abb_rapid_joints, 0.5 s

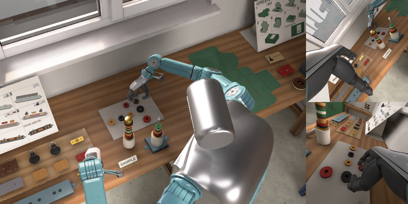R joints 52 39 -40 68 89 -72 -33, 539 -239 62, -28 24 -93, 67 74 -1, 21, tips 16 21 107, 17 72 108, 6 44 74. L joints 9 107 20 129 117 -57 -1, 382 271 355, 0 0 -100, -71 70 0, 96, tips 15 12 123, 21 -106 124, 4 -106 125. Torso joints 281. Base. Camera -52 675 1558, 29 -51 -81, -84 -54 4
T_ROB_R: MoveAbsJ [51.6,38.8,-39.6,68.5,89.5,-71.6,-33.2], vmax, fine, tool0;
T_ROB_R: g_MoveTo 21.4;
T_ROB_R: Set_thumb [16.4,21.4,106.8];
T_ROB_R: Set_index [16.6,72.2,107.9];
T_ROB_R: Set_middle [6.2,43.5,74.0];
T_ROB_L: MoveAbsJ [8.6,106.9,20.3,129.4,116.6,-57.3,-1.4], vmax, fine, tool0;
T_ROB_L: g_MoveTo 96.0;
T_ROB_L: Set_thumb [15.1,12.0,123.1];
T_ROB_L: Set_index [21.2,-105.7,124.2];
T_ROB_L: Set_middle [4.1,-106.2,125.3];
Set_torso [281.0];
Set_base [0.0,0.0,0.0];

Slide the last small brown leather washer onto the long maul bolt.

T_ROB_R: MoveAbsJ [54.9,30.4,-38.5,44.8,89.4,-68.5,-48.4], vmax, fine, tool0;
T_ROB_R: Set_thumb [16.9,22.3,106.9];
T_ROB_R: Set_index [16.4,71.5,108.0];
T_ROB_R: Set_middle [6.2,43.5,73.6];
T_ROB_L: MoveAbsJ [8.6,106.9,20.3,129.4,116.7,-57.3,-1.5], vmax, fine, tool0;
Set_base [-0.2,-0.1,0.0];
